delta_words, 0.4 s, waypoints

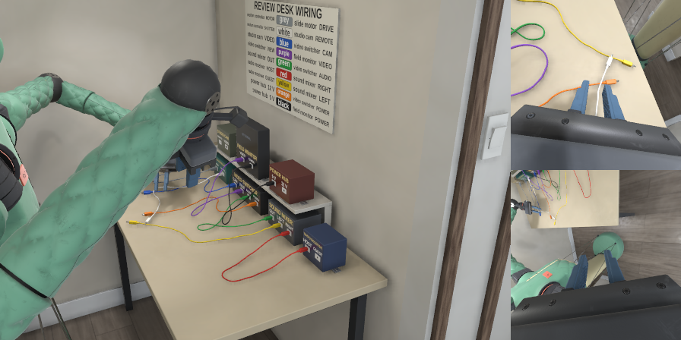R -129 344 811, -15 85 50, 51 50 -70, 30. L -381 794 1722, -2 77 -63, -100 0 3, 25. Base. Camera 890, -1 39 92, 100 1 0

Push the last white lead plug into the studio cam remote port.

R right 0 L left 31 down 47 near 76 tipnear 5 cw 13 tipleft 1
